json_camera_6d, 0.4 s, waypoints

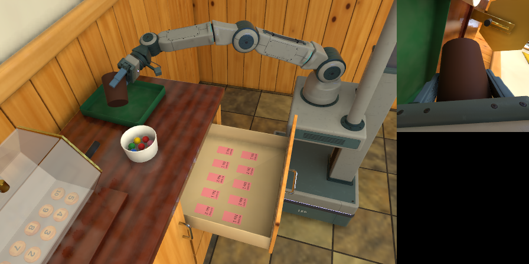R -295 -152 1050, -52 79 -32, 17 -27 -95, 78. Camera 1034, -8 -68 -73
{"arm": {"position": [-0.295, -0.152, 1.050], "rotation": [0.838, 0.546, 0.000, 0.173, -0.265, -0.949], "gripper": 0.078}}

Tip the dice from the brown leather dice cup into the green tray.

{"arm": {"position": [-0.293, -0.139, 1.064], "rotation": [0.820, 0.362, -0.443, -0.186, -0.563, -0.805], "gripper": 0.068}}
